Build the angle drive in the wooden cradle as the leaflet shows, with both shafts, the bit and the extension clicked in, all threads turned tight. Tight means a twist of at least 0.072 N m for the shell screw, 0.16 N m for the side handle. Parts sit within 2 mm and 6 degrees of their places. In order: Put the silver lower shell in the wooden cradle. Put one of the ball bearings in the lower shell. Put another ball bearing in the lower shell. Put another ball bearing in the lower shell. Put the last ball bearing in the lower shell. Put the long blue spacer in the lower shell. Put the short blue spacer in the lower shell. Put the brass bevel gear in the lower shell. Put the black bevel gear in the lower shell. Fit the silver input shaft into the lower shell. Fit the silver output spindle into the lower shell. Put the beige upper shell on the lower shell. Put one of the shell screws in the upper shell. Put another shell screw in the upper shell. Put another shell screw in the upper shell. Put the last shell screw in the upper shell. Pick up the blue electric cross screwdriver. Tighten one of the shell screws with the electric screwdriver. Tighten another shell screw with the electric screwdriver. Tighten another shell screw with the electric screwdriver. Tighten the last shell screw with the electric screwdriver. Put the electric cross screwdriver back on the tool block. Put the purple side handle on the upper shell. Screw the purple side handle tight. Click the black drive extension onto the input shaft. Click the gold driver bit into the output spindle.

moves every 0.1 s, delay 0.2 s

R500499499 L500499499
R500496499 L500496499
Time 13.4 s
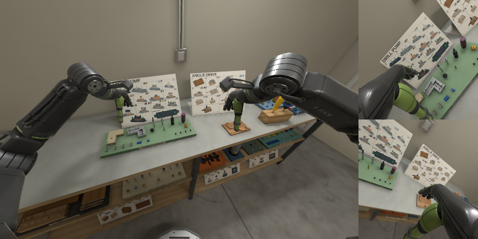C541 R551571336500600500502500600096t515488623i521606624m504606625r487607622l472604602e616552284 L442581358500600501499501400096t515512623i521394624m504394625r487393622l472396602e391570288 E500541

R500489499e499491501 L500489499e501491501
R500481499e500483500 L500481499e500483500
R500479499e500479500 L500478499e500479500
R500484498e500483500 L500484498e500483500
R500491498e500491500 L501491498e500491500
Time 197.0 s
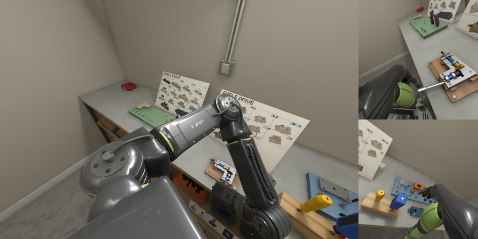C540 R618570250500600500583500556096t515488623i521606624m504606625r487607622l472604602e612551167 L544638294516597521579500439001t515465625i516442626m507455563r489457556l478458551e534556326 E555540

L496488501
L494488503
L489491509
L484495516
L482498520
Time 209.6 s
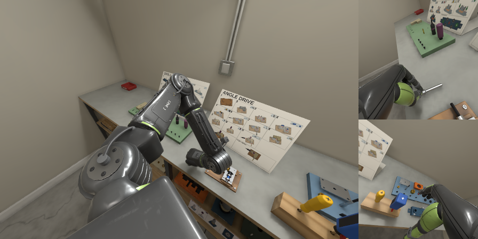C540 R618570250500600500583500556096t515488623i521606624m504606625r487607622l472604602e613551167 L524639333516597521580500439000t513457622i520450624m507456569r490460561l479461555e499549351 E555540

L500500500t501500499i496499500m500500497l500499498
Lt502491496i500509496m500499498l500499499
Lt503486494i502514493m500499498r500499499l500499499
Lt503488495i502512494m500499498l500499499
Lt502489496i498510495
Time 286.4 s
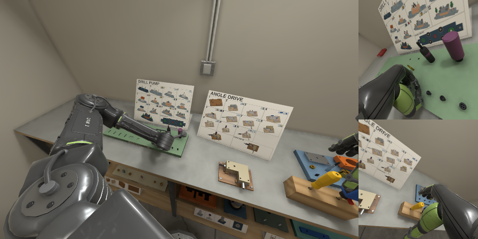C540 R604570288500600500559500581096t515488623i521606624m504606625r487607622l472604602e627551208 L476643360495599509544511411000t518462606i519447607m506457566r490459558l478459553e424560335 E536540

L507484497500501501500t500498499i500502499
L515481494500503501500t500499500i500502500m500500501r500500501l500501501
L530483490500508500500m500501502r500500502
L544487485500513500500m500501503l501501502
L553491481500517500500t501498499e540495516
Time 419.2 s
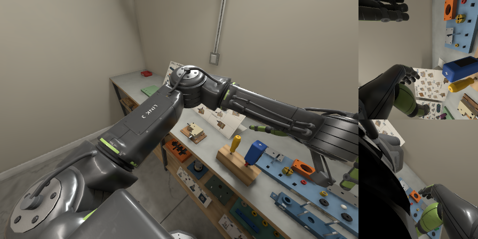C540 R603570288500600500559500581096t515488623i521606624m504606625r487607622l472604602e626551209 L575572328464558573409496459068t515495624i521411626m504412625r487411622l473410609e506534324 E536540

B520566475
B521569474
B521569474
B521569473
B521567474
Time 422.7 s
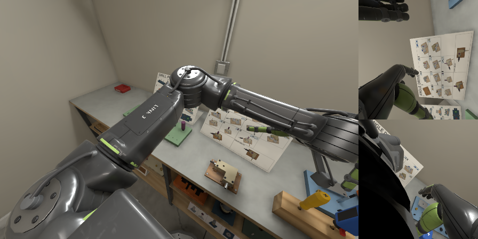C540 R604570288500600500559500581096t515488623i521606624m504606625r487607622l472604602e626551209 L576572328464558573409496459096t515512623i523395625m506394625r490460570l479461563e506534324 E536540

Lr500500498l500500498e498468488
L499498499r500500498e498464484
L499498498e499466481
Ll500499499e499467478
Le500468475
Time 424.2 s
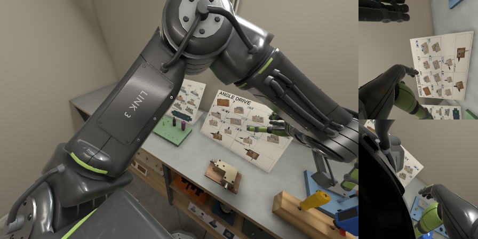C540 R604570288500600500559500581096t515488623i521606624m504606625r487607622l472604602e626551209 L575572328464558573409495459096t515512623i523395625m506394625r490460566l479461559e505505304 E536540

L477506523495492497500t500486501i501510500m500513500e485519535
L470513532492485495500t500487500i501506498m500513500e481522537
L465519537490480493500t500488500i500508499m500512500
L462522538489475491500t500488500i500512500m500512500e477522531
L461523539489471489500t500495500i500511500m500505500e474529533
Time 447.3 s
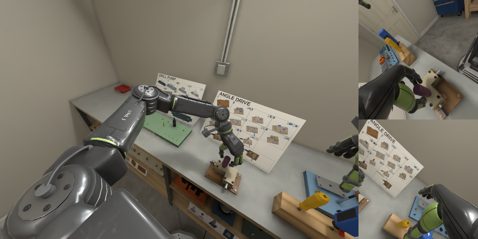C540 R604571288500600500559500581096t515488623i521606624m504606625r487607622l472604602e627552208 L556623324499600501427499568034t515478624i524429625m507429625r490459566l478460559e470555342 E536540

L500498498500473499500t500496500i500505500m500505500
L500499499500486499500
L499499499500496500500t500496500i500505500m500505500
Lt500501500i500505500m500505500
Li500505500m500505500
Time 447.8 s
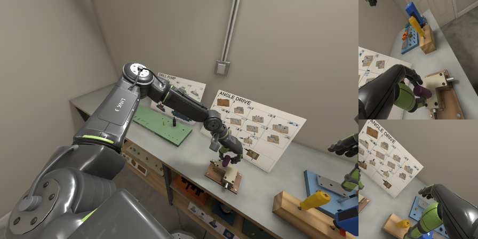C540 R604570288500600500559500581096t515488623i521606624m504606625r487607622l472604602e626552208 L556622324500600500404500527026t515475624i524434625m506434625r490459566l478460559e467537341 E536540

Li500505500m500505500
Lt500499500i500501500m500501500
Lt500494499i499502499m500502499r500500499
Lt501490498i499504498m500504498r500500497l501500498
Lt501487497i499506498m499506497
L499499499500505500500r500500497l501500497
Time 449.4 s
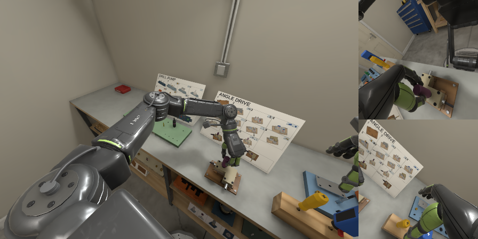C540 R604571288500600500559500581096t515488623i521606624m504606625r487607622l472604602e626552208 L556623324500600500479501598019t516473624i524438625m506438625r490459557l479459552e482559340 E536540

L499500501501549500500e544495476
L499500501502546500500
L500500501502541500500
L499500501501532500500
L500499501501518500500
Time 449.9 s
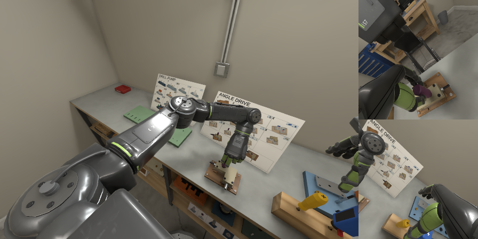C540 R604573288500600500559500581096t515488623i521606624m504606625r487607622l472604602e626553208 L556624325501600499567500574019t516473624i524438625m506438625r490458556l478459552e505560328 E536540

hold
Lt498490497r500499500l500499499
hold
Lt499494498i499505498m500505498
Lt500499500i500501500m500501500r500501500l500501501
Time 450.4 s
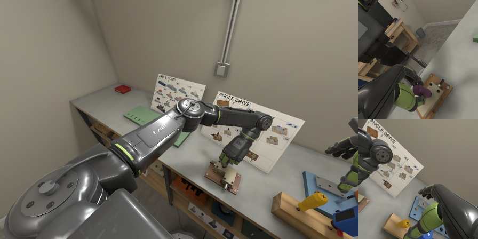C540 R604573288500600500559500581096t515488623i521606624m504606625r487607622l472604602e627552208 L556624325500600499582501557019t516472624i524438625m506438625r490458556l478459551e507560326 E536540

Lt500502500i500498500m500499500
Lt500504500i500497500m500497500
Lt500506500i500492499m500492499r500500501l501500501
Lt500503501i499492500m500492500r500500503l500500503
Lm500494500r500501503l501501503
Li500499500m500499500r500501506
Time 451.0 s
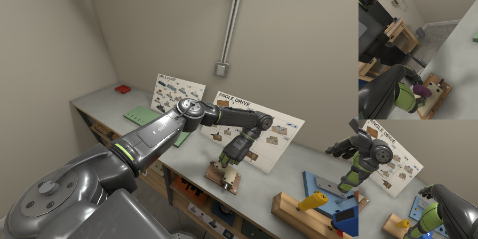C540 R604573288500600500559500581096t515488623i521606624m504606625r487607622l472604602e626552208 L556624325500600499582500557028t516477624i524433625m506433625r490459557l478459552e507560326 E536540

L497499500501496500500r500501505l501502503
L498499500501484500500i500501500r500500504l501501503
L498499500500471500500r500500502l501501503
L498499500500460500500r500500502e478503514
L497499500500455500500l500500502
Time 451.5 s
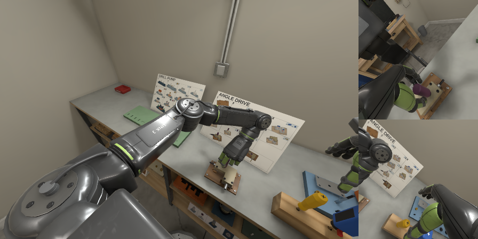C540 R604573288500600500559500581096t515488623i521606624m504606625r487607622l472604602e626552208 L556624325500600501576500565034t515478625i524428625m506428625r490460564l479461557e506560327 E536540

L498499500500452499500
L498499499500452499500e457501520
L499498498500452500500
L499498498500452500500e457495515
L499499498500452499500
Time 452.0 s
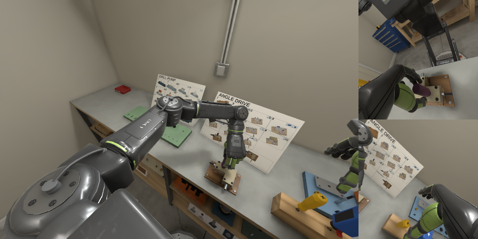C540 R604574288500600500559500581096t515488623i521606624m504606625r487607622l472604602e626553207 L556625325500600501505499600034t515478625i523429625m506428625r490460566l479461559e489562337 E536540

L499498499500453499500e461489509
L499498499500454499500
L499499498500456499500e476476503
L500499498500461499500
L501498499501467499500t500494500i500504500m500505500e503460496
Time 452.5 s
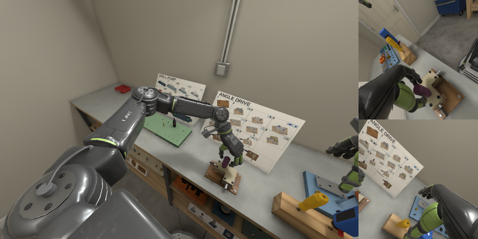C540 R604572288500600500559500581096t515488623i521606624m504606625r487607622l472604602e627552207 L556624324499600500421499562034t515478625i523429625m506428625r490460566l479461559e466553343 E536540

L500500498500479500500
Lt499494500i500505500m500505500
Lt500499499i500505500m500505500
Li500505500m500505500
Li500505500m500505500
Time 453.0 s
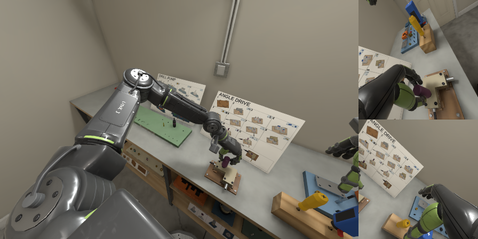C540 R604573288500600500559500581096t515488623i521606624m504606625r487607622l472604602e627552208 L556624324500600500404500526025t514474625i523434625m506434625r490460566l479461559e466542342 E536540

Li500505500m500501500
Lt500498500i500501500m500501500
Lt501492499i500502499m500503499r500500499l500500499
Lt501488498i499503499m500505498r500500497l501500497
L498499499500501500500t501489498i499503499
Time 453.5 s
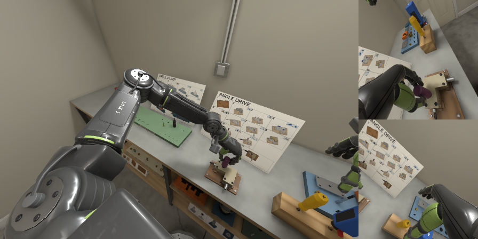C540 R604573288500600500559500581096t515488623i521606624m504606625r487607622l472604602e627552207 L556624324500600500404500527023t515476625i524438626m506438626r490460566l479461559e466542342 E536540

L499499499500511500500t501489498i499505499m500506498r500500497l501499497e496520503
L499499500500524500500r500500497l501499497
Re500500501 L498499500500535500500t500489497e501545503
L498500500500543500500t500488497i499506498m500506498r500500497l500500498
L498500500499549499500t500487496i499507497m500507497l500500498
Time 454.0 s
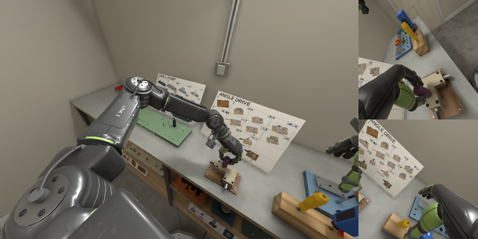C540 R604572288500600500559500581096t515488623i521606624m504606625r487607622l472604602e627552208 L556623324500600501412499548020t516473625i524438626m506438626r490460561l479460555e465548343 E536540

L498500501499552499500m500508497r500499497
L498500501500552500500t499487497i499508498l500499498e548507488
L498499501501552500500
L498499501501552500500r500499499l500499499
L498500501501552500500e550495478
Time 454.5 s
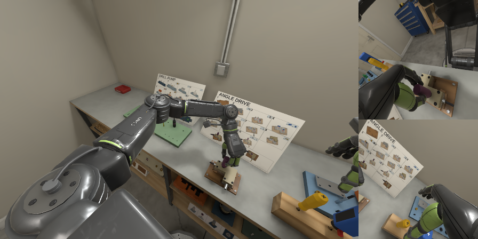C540 R604573288500600500559500581096t515488623i521606624m504606625r487607622l472604602e626552208 L556624324500600500483500599020t516472624i524437626m506438626r490459557l479460552e480563340 E536540

L498500502501552500500
L498500502502552500500r499499499l500499500
L499500502502548500500e531493479
L499500502502543500500
L499500502501530500500
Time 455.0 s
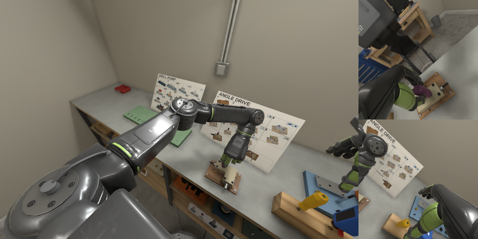C540 R604572288500600500559500581096t515488623i521606624m504606625r487607622l472604602e626552208 L556624325501600499570500571019t516473625i524438626m506438626r490458556l478458551e503561330 E536540

L499500502501514500500
L499500502502504500500
hold
hold
Lt499494499i499504499m500504499
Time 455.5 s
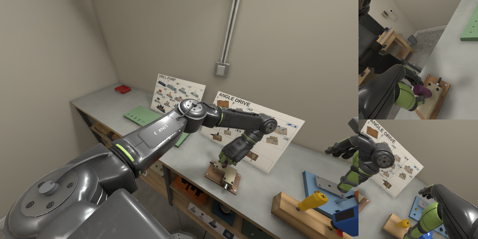C540 R604573288500600500559500581096t515488623i521606624m504606625r487607622l472604602e626552208 L556624325500600499591501542019t516472625i524438626m506438626r490458556l478458551e509560325 E536540

Lt501500500i500501500m500501500
Lt500502500i500498500m500498500
Lt500504500i500496500m500496500
Lt500508499i500490499m500490499r500501502l500501501
Lt500504500m500491499r501503503l501502505
Lt500501500i500496500m500495499r500501506l500501503
Lm500500499r500500504l501502503
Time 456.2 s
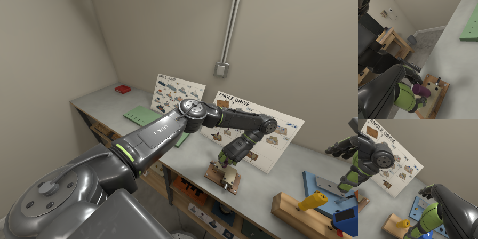C540 R604573288500600500559500581096t515488623i521606624m504606625r487607622l472604602e626552208 L556625325500600500591500542034t516479624i524430626m506430626r490459557l478459552e509560325 E536540

L498499499500492500500m500502500r500500503l501502503
L498499499500478500500t499499500r500500502
L498499500500465500500r500500502e487505509
L498499500500455500500r500500502l500500501
L498499500500450500500r500500502l500500501e471502519
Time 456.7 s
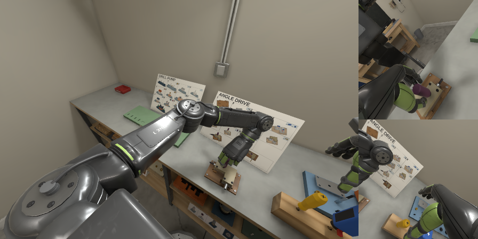C540 R604572288500600500559500581096t515488623i521606624m504606625r487607622l472604602e626552208 L556624325500600500575500566035t515478625i524428626m506429625r490460564l479462558e506560327 E536540

L498498499500448499500
L499498499500449499500r500500501l500499501
L499498499500448500500
L499498499500448500500e452497516
L499498499500448499500
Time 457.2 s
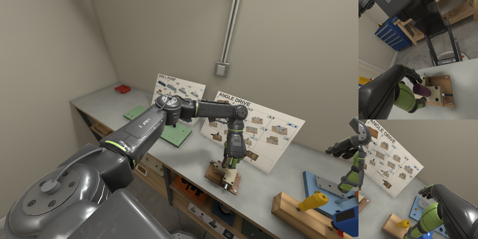C540 R604573288500600500559500581096t515488623i521606624m504606625r487607622l472604602e626552207 L556624325499600501491499600034t515478625i524428626m506429625r490460566l478461559e485562338 E536540

L499498499500450499500e459487510
L499499498500453499500
L499499498500456499500
L500497498501461499500e489468500
L500499498500467499500t500495500i500507500m500505500e501461497
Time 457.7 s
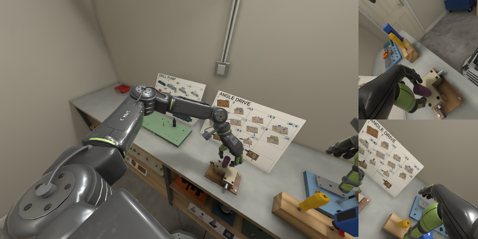C540 R604572288500600500559500581096t515488623i521606624m504606625r487607622l472604602e627552207 L556623324499600501421499561034t515478625i524428626m506429625r490460566l478461559e468556342 E536540

L500498498499481499500
L499499499499493500500t500495500i500507500m500505500
L499499500500498500500t501500500i500507500m500505500
Li500507500m500505500
Li499502500m500505500
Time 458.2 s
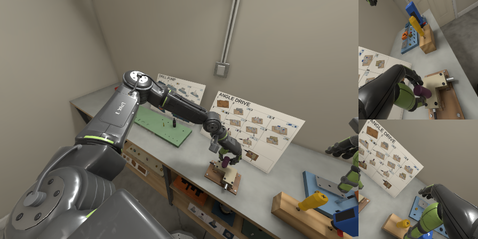C540 R604573288500600500559500581096t515488623i521606624m504606625r487607622l472604602e627552207 L556624324500600500404500526024t515475625i524437626m506435625r490460566l478461559e465543342 E536540

Li499501499m500506500
Lt500496499i499505498m500501499
Lt501491498i499508498m500502498r500500499l500500499
Lt501488497i499509498m500503497r500500497l501500497
L499499499500502500500t501489498i499508498
L499499499500513500500m499504499r500500497l501499497e496522503
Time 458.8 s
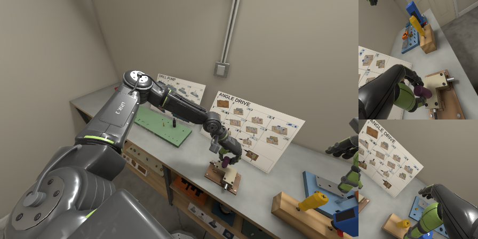C540 R604573288500600500559500581096t515488623i521606624m504606625r487607622l472604602e627552207 L556624324500600500404500526021t515475624i524439626m507439625r490460565l478461559e465543342 E536540

L498499500500525500500r500500497
Re500501501 L498499500500536500500r500500497l500500498e505543501
L498500500500544500500t501489497r500500497l500500498
L497500501500549500500t500488497i498510497m500505498l500500498
L497500501500552500500t500487497r500499497l500499498
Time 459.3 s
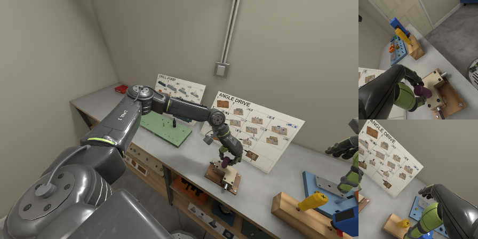C540 R604573288500600500559500581096t515488623i521606624m504606625r487607622l472604602e627553208 L556624324500600500422500562020t515474625i525439626m506439625r490460560l479460554e465556343 E536540

L498500501500552500500i497511496m500506497l500499498e549507488
L498500502500552500500
L498501502501551500500r499499499l500499499e551500480
L498501502501551500500e548494477
L498501502501552500500
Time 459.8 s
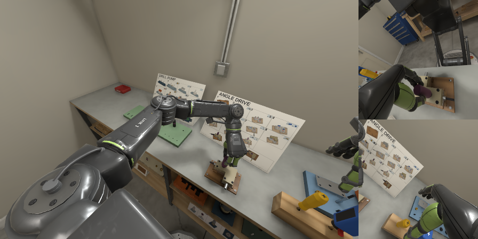C540 R604572288500600500559500581096t515488623i521606624m504606625r487607622l472604602e627553208 L556624324501600499514501599019t515473624i524439626m506439625r490459557l478459551e491564336 E536540

L499501502502552500500m500506498r500498499
L499501502502548500500e530494480
L499501502502542500500
L499501502502528500500
L500501502501513500500
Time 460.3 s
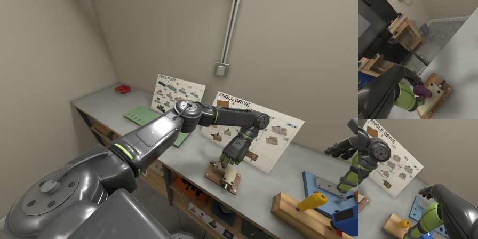C540 R604573288500600500559500581096t515488623i521606624m504606625r487607622l472604602e627553208 L556624325500600499582500558019t515473624i524439626m506439625r490457556l478458551e506561328 E536540

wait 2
Lt501488497
Lt500494499i499505499m500503499
Lt500501500i500499500m500499500
Lt500503500i500498500m500498500
Lt500504500i500496500m500496500
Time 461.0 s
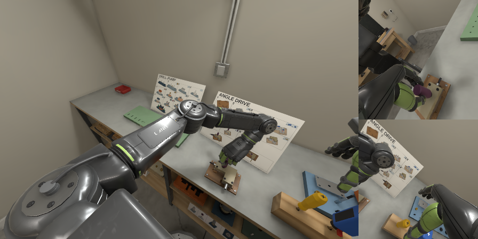C540 R604573288500600500559500581096t515488623i521606624m504606625r487607622l472604602e627553208 L556624325500600499591501542020t514473624i524438626m506438625r490457556l478458551e509560325 E536540

Lt500507500i500490499m500491500r500502502l500501502
Lt500503500i499490499m500491500r500501504l500501503
Lt501500500i499495499r500503504l501503504
Li499500500m501499500r500501505l501501505
L498499500501491500500i500502500r500500504
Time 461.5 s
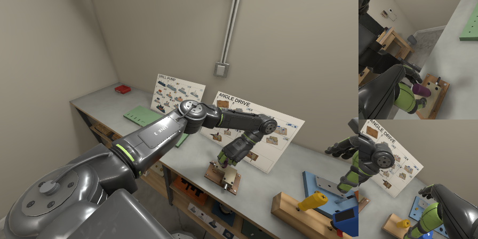C540 R604573288500600500559500581096t515488623i521606624m504606625r487607622l472604602e626553208 L556625325500600499591500542037t514479624i524427625m506428625r490458559l478459553e509561325 E536540

L498499500501477500500m500502500r500500504l500500503
L498499500500463500500m500501500r500500502e487502509
L498498500500454500500r500500502l500500502
L498497500500450500500
L498498499500448500500e459504522
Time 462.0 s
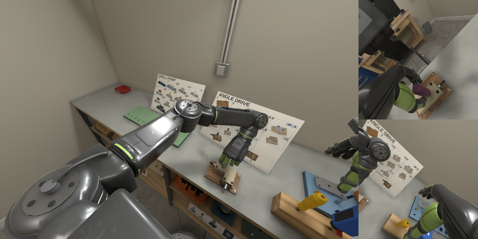C540 R604573288500600500559500581096t515488623i521606624m504606625r487607622l472604602e626553208 L556625325500600501568500574034t515478624i523428625m506429625r490460565l478461559e505562327 E536540

L498498499500448499500
L499498499500448499500e453499520
L499498499500449499500
L499498498500448500500
L499498498500449499500e457488509
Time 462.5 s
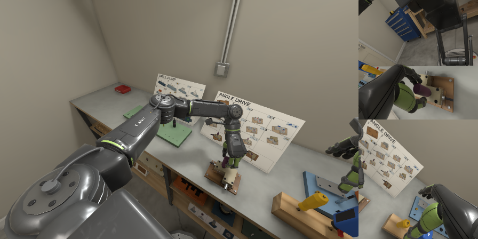C540 R604572288500600500559500581096t515488623i521606624m504606625r487607622l472604602e627553207 L556624325500600501479499598034t515478624i523428625m506429625r490459566l478461560e485562338 E536540

L499498499500449499500
L500498499500455499500
L500500498500462499500e491465500
L500498498500470499500t500495500i500505500m500505500
L499498498500483499500
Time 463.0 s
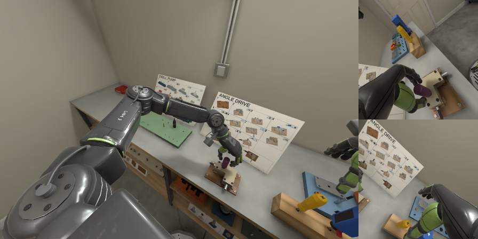C540 R604574288500600500559500581096t515488623i521606624m504606625r487607622l472604602e627553207 L556625324500600500411500546034t515478624i523428625m506429625r490459566l478461560e465556343 E536540

L499499498t500496500i500505500m500505500
Lt500501500i500505500m500505500
Lt500501500i500505500m500505500
Li500505500m500505500
Li500501500m500506500
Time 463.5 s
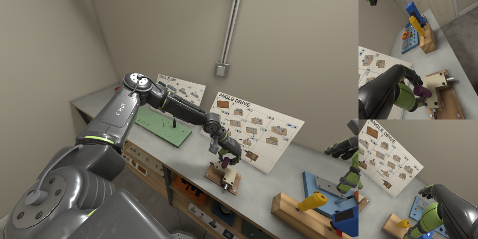C540 R604573288500600500559500581096t515488623i521606624m504606625r487607622l472604602e627553207 L556625324501600500404501527024t515475625i523436626m506436625r490459566l478461560e465545342 E536540

L499499499t500496499i500502499m500502499
Lt501490498i499504499m500503498r500500498l501500498
Lt501487497i499505498m499504497r500500497
L499499499500503500500r500500497l501500497
L499499500500514500500t500491498r500500497e498522502
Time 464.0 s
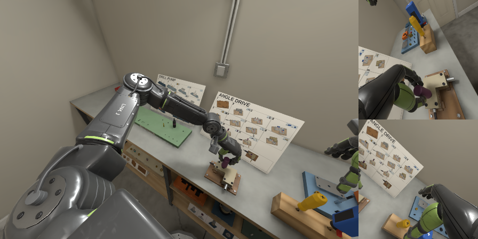C540 R604573288500600500559500581096t515488623i521606624m504606625r487607622l472604602e627553207 L556625324500600500404500527021t515474624i523438625m507439625r490459564l479461559e465545342 E536540

L499499500500526500500r500500497l501500498
Re500501500 L498499500500536500500t500490498i500506499r500500497l500500498e507541500
L498499500500544500500t500489498m500505499r500500497l500500498
L498499500500550500500t499488497i499508498m500506498l500500498
L498500501500552500500m500507497r500499497l500499498
